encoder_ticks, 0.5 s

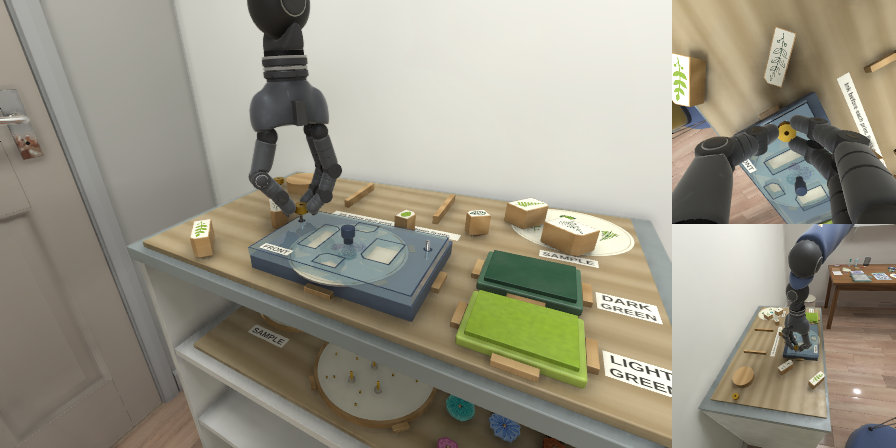R joints 122 39 -129 119 -64 13 -168, 673 -230 84, 0 0 -100, 89 -46 0, 12, tips 0 -18 175, 15 17 177, -15 17 177. Torso joints 611. Camera 321 -587 276, 70 57 -43, 61 -79 -5
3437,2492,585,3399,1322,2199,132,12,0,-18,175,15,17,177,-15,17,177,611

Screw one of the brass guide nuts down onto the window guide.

3435,2490,586,3399,1323,2198,134,0,0,-6,171,15,7,174,-15,7,173,611
